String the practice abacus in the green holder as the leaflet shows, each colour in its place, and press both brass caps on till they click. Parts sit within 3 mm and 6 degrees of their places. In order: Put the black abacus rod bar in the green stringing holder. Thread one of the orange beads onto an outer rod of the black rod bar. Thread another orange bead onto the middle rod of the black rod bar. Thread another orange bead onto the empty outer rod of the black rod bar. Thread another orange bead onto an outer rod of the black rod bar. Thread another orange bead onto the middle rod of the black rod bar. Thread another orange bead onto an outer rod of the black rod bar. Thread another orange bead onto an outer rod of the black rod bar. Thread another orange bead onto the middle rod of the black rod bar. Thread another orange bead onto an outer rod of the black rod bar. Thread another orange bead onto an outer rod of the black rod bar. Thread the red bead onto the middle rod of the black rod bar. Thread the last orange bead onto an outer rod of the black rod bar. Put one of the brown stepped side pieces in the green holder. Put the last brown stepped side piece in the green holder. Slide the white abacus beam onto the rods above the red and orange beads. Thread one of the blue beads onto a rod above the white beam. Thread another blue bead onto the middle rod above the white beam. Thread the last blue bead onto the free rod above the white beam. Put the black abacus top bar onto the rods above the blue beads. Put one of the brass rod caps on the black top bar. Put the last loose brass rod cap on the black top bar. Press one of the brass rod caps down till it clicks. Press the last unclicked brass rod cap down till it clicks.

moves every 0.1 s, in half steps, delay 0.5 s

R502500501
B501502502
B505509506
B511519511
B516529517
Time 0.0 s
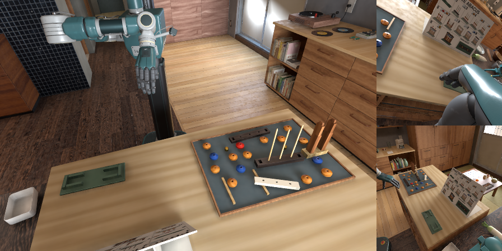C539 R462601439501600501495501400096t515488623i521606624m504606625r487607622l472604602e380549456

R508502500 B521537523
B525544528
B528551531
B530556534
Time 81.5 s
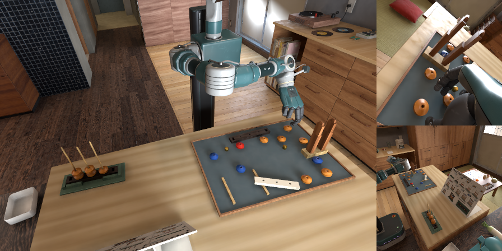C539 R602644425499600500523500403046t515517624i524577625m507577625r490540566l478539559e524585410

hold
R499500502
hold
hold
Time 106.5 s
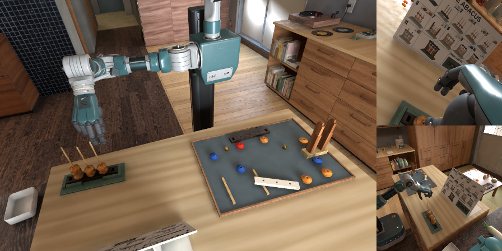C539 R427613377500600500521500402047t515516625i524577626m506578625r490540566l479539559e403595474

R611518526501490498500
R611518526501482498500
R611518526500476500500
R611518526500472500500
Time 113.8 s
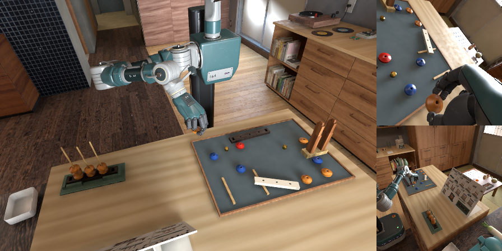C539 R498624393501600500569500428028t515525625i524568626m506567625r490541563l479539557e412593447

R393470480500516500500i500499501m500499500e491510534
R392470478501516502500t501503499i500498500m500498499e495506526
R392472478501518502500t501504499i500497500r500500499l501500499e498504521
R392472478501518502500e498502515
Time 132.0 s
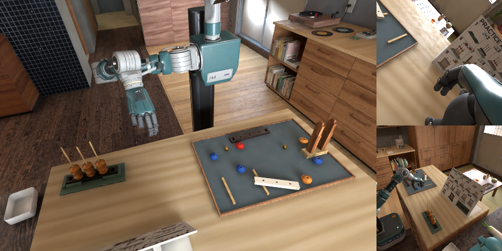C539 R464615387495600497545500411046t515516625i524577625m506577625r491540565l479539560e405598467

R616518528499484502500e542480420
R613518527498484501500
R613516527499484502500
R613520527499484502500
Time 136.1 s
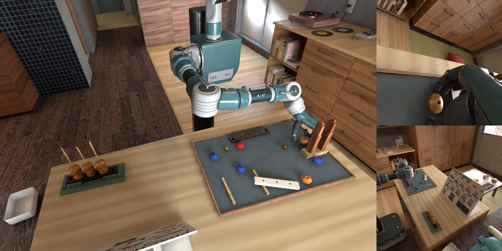C539 R610657405492598481593500462046t515516625i524577625m506577625r491540566l479539560e511600404

Rt500505500i500495500m500496500
Rt500505499i500497500
Rt501515496i499492498m500493498r499501498l500500498
Rt501511497i499494498m500495498r500500497
Rt500507499i499495499m500495499l501500497
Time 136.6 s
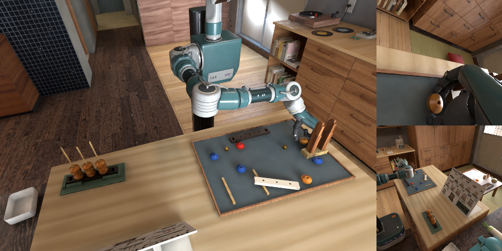C539 R610657405492598481592500462035t515521625i524572625m506572625r491540566l479539560e511600404

Rt500505499r500500497
R500492506t500506499m500496499r500500497l501500498
R499480511t500506499i500497500m500497499l500500498
R482466526500504500500t500504499i500499499m500498499r500500497l500500498
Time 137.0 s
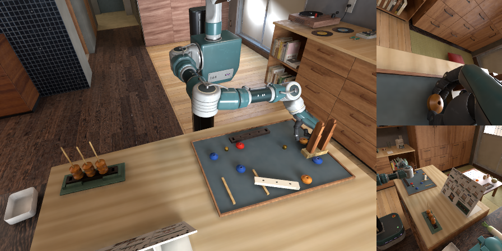C539 R610657405492598481592500462026t516527624i524568625m507568625r490540565l479539559e511600404

R455460541500508500500t500503499m500499499r499501498
R427456545500512500500i500499500r499502499l500501499
R407456532500514500500r500501501l500501500e435466489
R397456516501514502500t500508499i499496500m500496500r500501501
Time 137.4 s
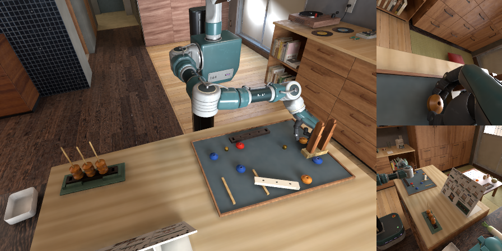C539 R610656405492598481593500462027t515526624i524567625m507567625r490540561l479539556e511599404

R391458505501514502500t500510498i499495499m499495499r500501499l500501499
R391460497501514502500r500501498l500501498
R390460491501514502500t500507499r500501497
R391462487501514502500t500505499i500497499m500497499e395480512
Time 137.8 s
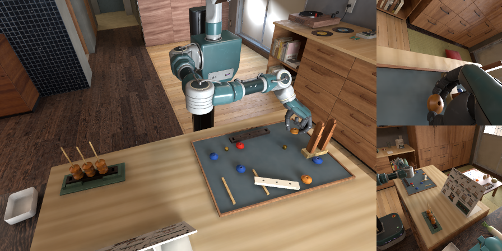C539 R600647412491598481590500456028t515525624i524568625m507568625r490541559l479540554e505595402

R392462484501514502500t500503499i500498499r500500501e391480520
R391464482501514502500i500499500m501498500r500499502l501499502e388480529
R391466482501514502500t500503500r500499503
R391466480501514502500r500499503l500499503
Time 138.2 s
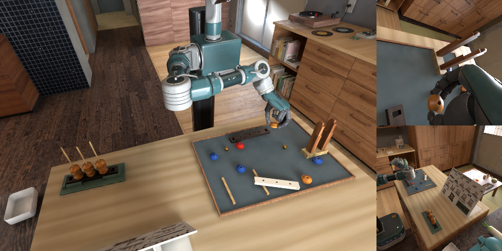C539 R577639413490598482585499448026t515526624i524567625m506568625r490542558l478541553e487590401

R392468478501514502500m500498499
R392468476500514500500
R392468476500514500500t501502499r500500501
R392468478501514502500r500500502l501499501e399508579
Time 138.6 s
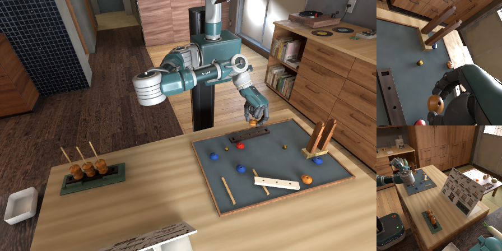C539 R554631409488598483580500439027t515525624i524567625m506568625r490542559l479541553e465586404

R394470475501514502500i499500500m500499500e411508585
R393472473498514501500t500502500l501500502e417514591
R391472474498514501500r500500501l500500501
R391472474501514502500i500499500
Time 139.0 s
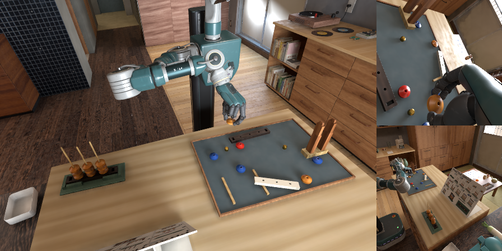C539 R532625404487598485573500432027t515525625i524567626m507568625r490541561l478540556e441586415

R391474474501514502500
R391474472500514500500
R391476472498514501500
R391478472499514502500l500500501
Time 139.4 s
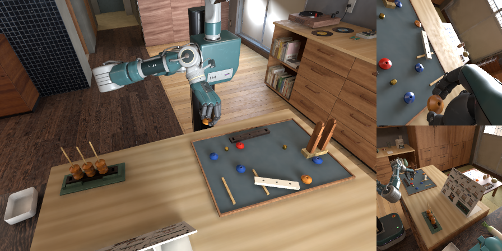C539 R509619398485598486566500425028t516525624i523567626m507568626r490541563l479539557e422588432

R391478474501514502500r500500501
R391478474500514500500
R391480472498514501500
R391484472499514502500e492514538
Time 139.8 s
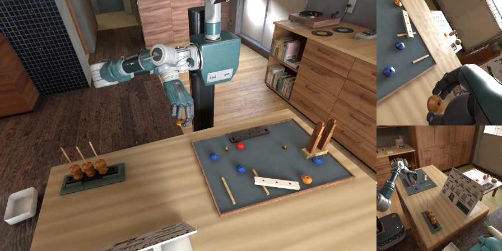C539 R486613392484598489558500419028t516525625i523567626m507568626r490541564l479539558e411593450

R391484474501514502500e495512528
R389484474500516500500e498512521
R389486473498516501500e497506518
R389490473499514502500e499506511
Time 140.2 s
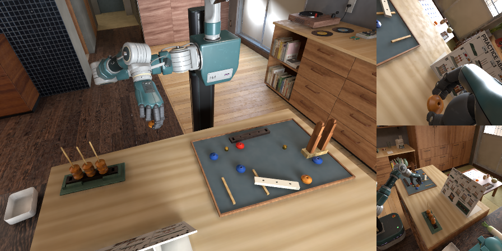C539 R463609386483598490550500413028t516525625i523567626m507568626r490541564l478539558e406596462

R389492474499514502500
R390494476500514500500
R388498477500514500500
R390502478499514502500
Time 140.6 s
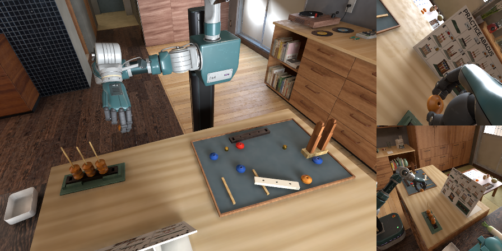C539 R440606380482598492541500409028t516525625i523567626m507568626r490541564l478539558e404598468

R395504479499514502500
R410506483499512502500
R435506489499508502500
R464504496499504502500
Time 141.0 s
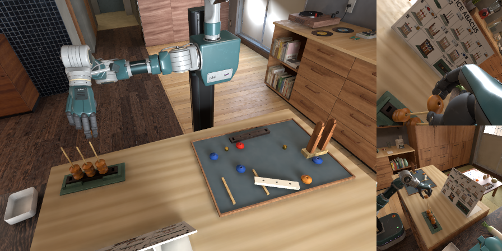C539 R416605374481598494532501405028t516525625i523567626m507568626r490541564l478539558e404599469

R487500499
hold
hold
hold
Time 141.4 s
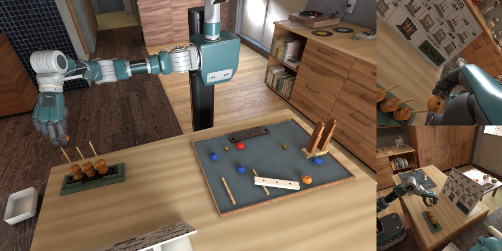C539 R395607370480598496523501403028t516525625i523567626m507568626r490541564l478539558e405597467

hold
R502512501
R506522500501500498500
R504526501
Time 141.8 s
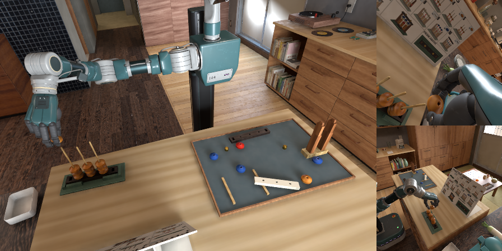C539 R392607370480598496522500403028t516525625i523567626m507568626r490541564l478539558e405597466

R504522501
R502528501
R501534502
R501546502
R503552503
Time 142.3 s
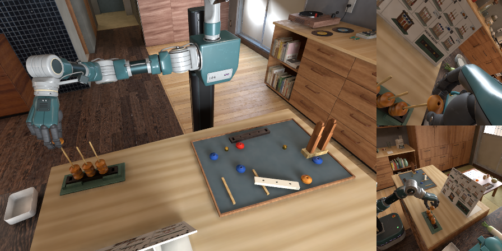C539 R392610369480598496522501402028t516525625i523567626m507568626r490541564l478539558e405597467

R503552503
R502542501
R502524501
R501508502
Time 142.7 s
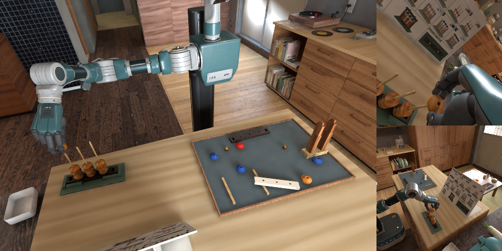C539 R393616369481598496522501402028t516525625i523567626m507568626r490541564l478539558e404598469

hold
Re499512498
hold
hold
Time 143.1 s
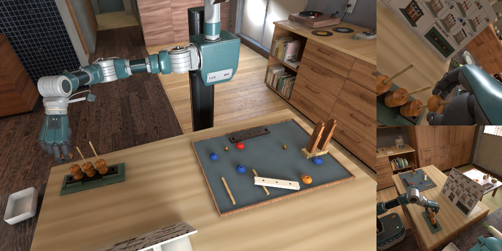C539 R393626369481598496522501403028t515525625i523567626m507568626r490541564l478539558e404598473

Rt500501500
R503494503m500499500
R503478503t500499500i500501500m500501500
R502460501t500499500i500502500m500502500
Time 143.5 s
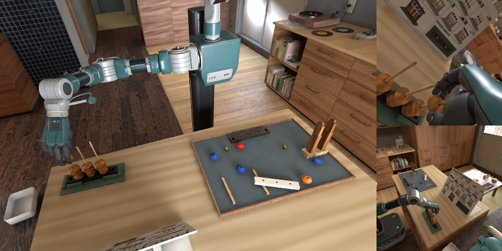C539 R393628369481598496522501403028t515525625i523567626m507568626r490541564l478539558e403599473

R502438501t500498500i500503500m500503500
R505422505t500497500i500504500m500503500
R529420509500494500500t500492500i500508500m500507500r500500501
R556434516499486498500t500493500i500508500m500507500l500500501
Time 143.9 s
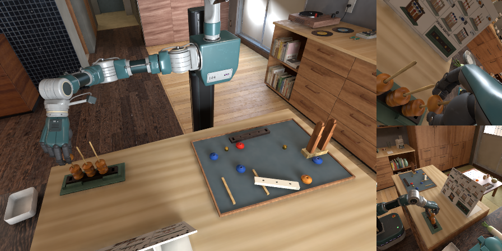C539 R393627369481598496522501403028t515524625i523567626m507568626r490541564l478539558e403599473

R584460520501480498500i500505500r500499501
R602484524501478498500t500499500
R611502526501478498500
R611508526503478495500
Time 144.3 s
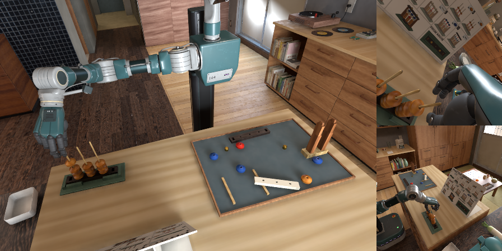C539 R393616369481598496522501403033t515523625i523570626m507571626r490541564l478539558e404598469

R611514526503478495500
R611516526503478495500
R609518526503476495500
R609520526503476495500
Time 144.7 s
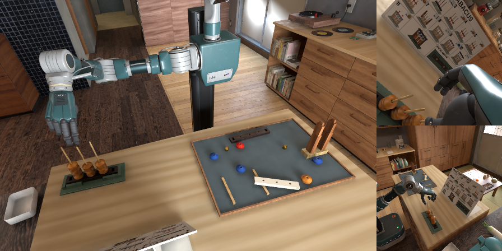C539 R408607373483598494534501406047t515516625i523577626m507578626r490540566l478539559e404598469

R608522524503478495500
R610524524503478495500
R608524524503478495500
R608524524501478496500
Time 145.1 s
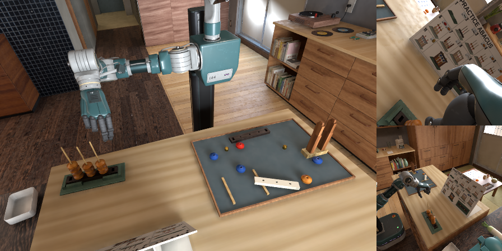C539 R431610378486599493548501412046t515516625i523577626m507578626r490540566l478539559e404598471

R608526524503478495500
R609526526503476497500
R606528525503476497500
R606528525503478497500
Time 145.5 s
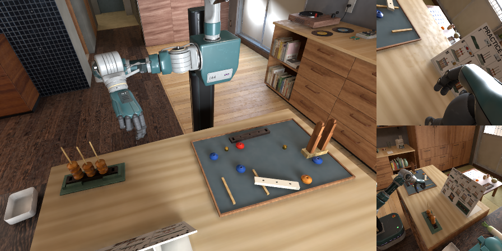C539 R453614383490599493562501421046t515516625i523577626m507578626r490540566l478539559e404597469

R606528525503478497500e522494444
R608528524503478495500
R606530525503478497500
R606534525503478497500
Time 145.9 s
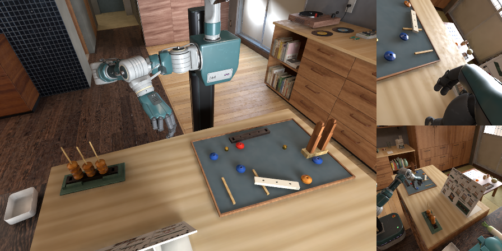C539 R475620387493600494574501432046t515516625i523577626m507578626r490540566l478539559e406596461

R606532525503478497500
R604534525503478497500
R604534525501478498500
R604536523501478498500
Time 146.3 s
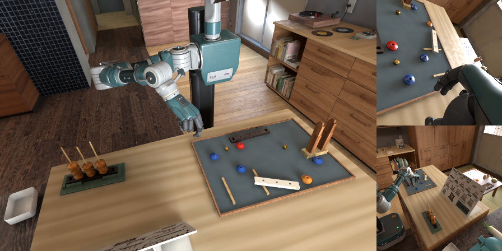C539 R497626392496600495584501445046t515516625i523577626m507578626r490540566l478539559e411595449

R600538522503478497500
R591538521504480499500
R567534517502484499500
R543526513501490498500
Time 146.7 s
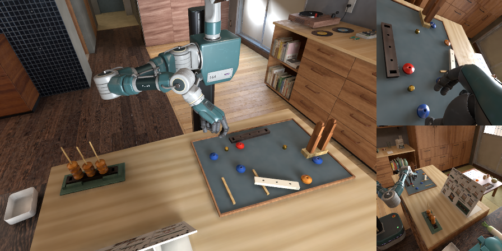C539 R519633397498600498591501459046t515516625i523577626m507578626r490540566l478539559e421597433

R519514507
hold
R501500502498500501500
hold
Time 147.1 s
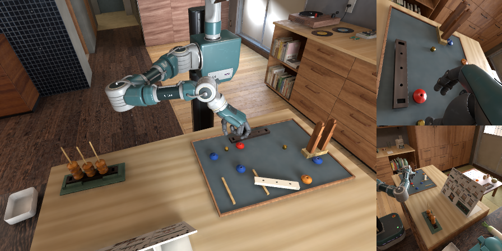C539 R539641401499600500596501474046t515516625i523577626m507578626r490540566l478539559e436601418

hold
R501516502
R500532500
R500544500
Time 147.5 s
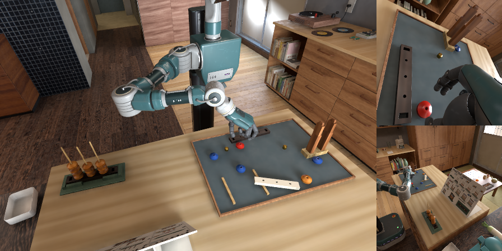C539 R545645403500600501598500478046t515516625i523577626m507578626r490540566l478539559e440603415

R500542500
R501538502
R501532502
R501520502
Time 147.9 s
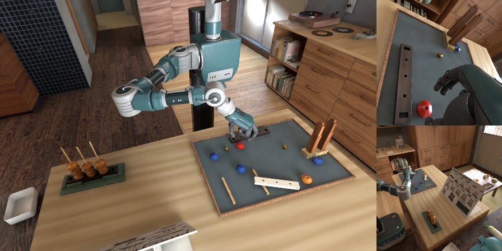C539 R545646403500600500598500478046t515516625i523577626m507578626r490540566l478539559e440604415

hold
hold
hold
Rt500506500i500494500m500494500
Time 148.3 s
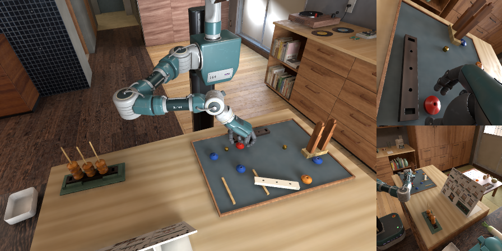C539 R545654402500600500598500478046t515516625i523577626m507578626r490540566l478539559e440607416

hold
Rt500506499i500494499m500494499
Rt500505499i500495499m500494499
Rt500509498i500494499m500495498l501500499
Rt499500500i500499500m500498500l501500500
Rt500503500i500499500m500498500
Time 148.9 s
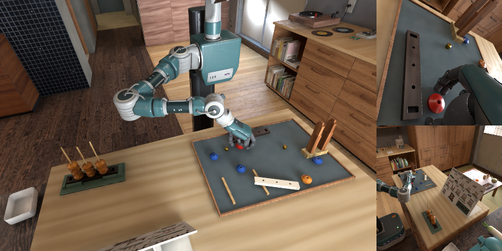C539 R545657402500600500598500478044t515517625i523576626m507577626r490540566l478539559e439609416

Rt501514496i499494498m499493498r500501498l500500498
Rt503525492i499488497m499488496r500500497
Rt502521493i499490497m499489496
Rt501518495i499490498r500500497l501500498
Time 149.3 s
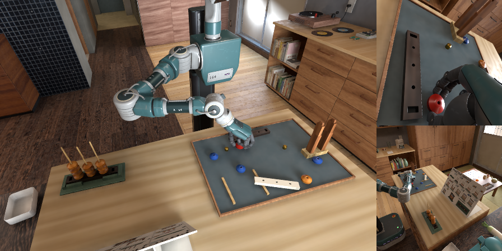C539 R545657402500600500598500478029t515525624i524568625m507569625r490540566l478539559e439609416

Rt501515496i499492498m500490497r500500497l501501498
R501490502t501512497i499494499m500492498l501501498
R499474502500502500500t500510498i499496499m501494498r499500497l500500498
R479458500500506500500t500507499i499497500m501495499l500500498
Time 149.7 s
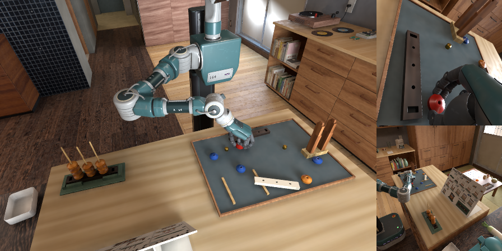C539 R545657402500600500598500478025t516528623i524567625m506568625r490540564l479539558e439609416

R448450492500514500500t500505499i499498500m500496499r500501497l500500498
R422446486500520500500t500504499i499499500m500497499r500501498l500501498
R408446484500522500500t500502499i500500499m500498499r500502499l500501499
R403448481501522502500t500501500r500501501l500500501
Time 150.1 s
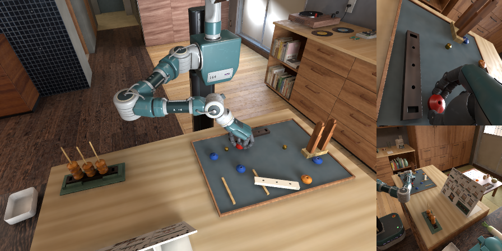C539 R545656402500600500598500478025t516527624i524566625m506568625r491540561l479540555e439608416

R401450479501524502500m500499500r500500502l500499502
R399454480500524500500t500505499i499499500m500497499r500500502
R400454482500524500500t500510498i499497500m500495499r499500500
R399456480501522502500i499496500m500495498r499501498l500501498
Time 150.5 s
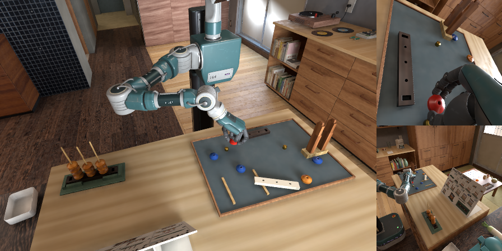C539 R535647400500600500595500470026t515526624i524567625m506568625r490541558l479540553e431604422

R399456480501522502500m500494498
R397458481500524500500t500507498m500495498r500501498
R397458481500524500500t500506499i500498500m500496499
R397458481501524502500t500504499m500497499
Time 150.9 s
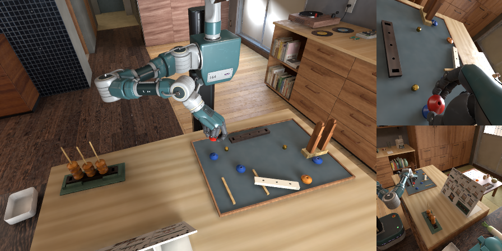C539 R514637396500600500589500454027t515525624i524567625m506568625r490541559l478540554e417599437

R397460479501524502500t500503500i500499500r500500501l501500501
R397462479500524500500t500502500r500499502l501499502e484498548
R395462481500522500500t500502500i500500499m500498500r500499503l501499503e488504541
R395462481499522502500t500502500r500499503
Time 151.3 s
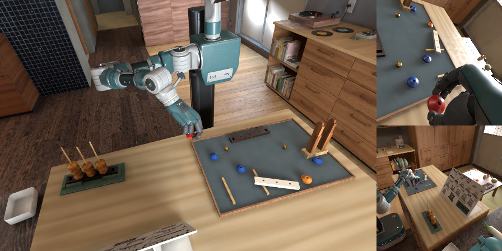C539 R493628391501600500580500440026t515526624i523567625m506568625r490542557l478541552e409596453

R395464481501524502500t500502500i500501500m500499500r500499503l500500502
R397466479500524500500r500499503l500500502
R397468479500524500500t500501499
R395470479501524502500r500500502l500499502
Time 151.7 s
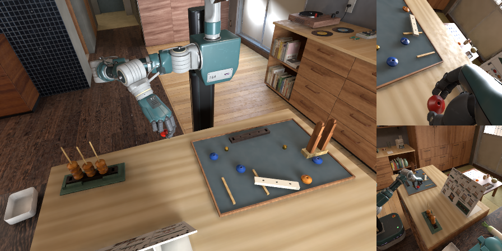C539 R471620387501600501568500427027t515525624i524567626m506568625r490542558l479541553e405594464

R393470480501524502500
R393474480499524502500t500503500i500499500m500498499
R393476480499524502500t501507499i500497499m500496499r500500499l501500499
R393486480501522502500t501510498i500495499m500495498r500500497l501501497
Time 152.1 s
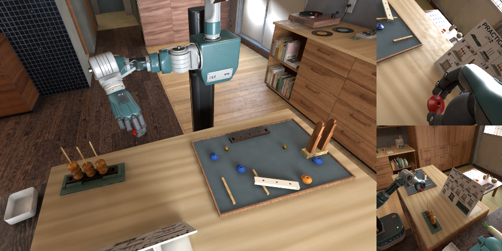C539 R449612382501600501555500417028t515525625i524568625m506568626r490541562l478540556e404594470

R399496480500522500500t501508498i500497499
R419510485498520501500t500506499m500496499r500500497
R448520492499514502500t500504499i499499500m500497499r500501497l500501498
R474520497501508502500r500501498e499504502
